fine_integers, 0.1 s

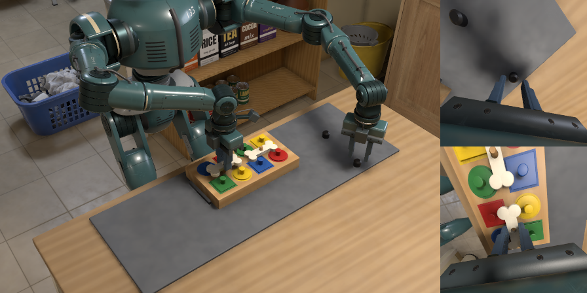R 449 -57 77, 0 0 -100, 100 1 0, 21. L 619 287 48, 0 0 -100, 86 50 0, 33. Base. Camera 1353 -683 1073, -63 43 -65, 57 82 -2
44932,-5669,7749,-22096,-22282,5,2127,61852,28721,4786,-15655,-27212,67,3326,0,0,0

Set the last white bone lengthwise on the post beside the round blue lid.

44932,-5670,7349,-22095,-22283,7,1162,61852,28721,4086,-15656,-27210,67,3326,-3,-19,0
